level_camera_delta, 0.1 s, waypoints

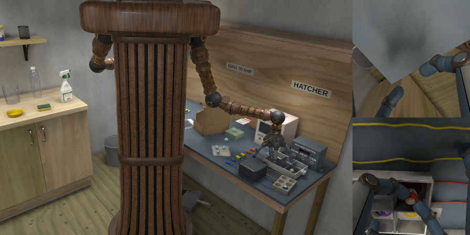R 618 985 1570, 5 100 0, 8 -1 100, 18, tips 0 -18 162, 116 0 177, -1 19 162, -116 0 177. L -255 839 2323, 1 100 0, 78 -1 -62, 46, tips 0 32 163, 144 0 159, 0 -33 163, -146 0 157. Base. Camera 1858, 1 42 91, 100 -3 0

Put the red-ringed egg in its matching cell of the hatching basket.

R500499500500500500486t500502498i500500500m501496498r500500500 L500500500500500500500t500500500i503500497m500500500r500500501 B500500500
